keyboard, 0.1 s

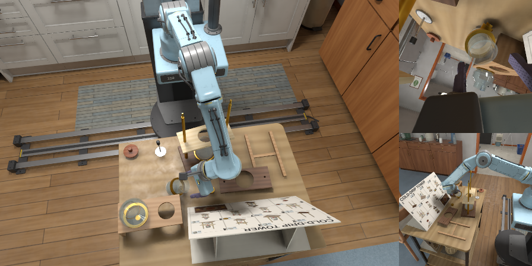R -44 910 346, -70 71 10, 37 48 -80, 72. Base. Camera 1742, 0 87 50, 100 0 0

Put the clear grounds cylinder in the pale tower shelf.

> a7 f9
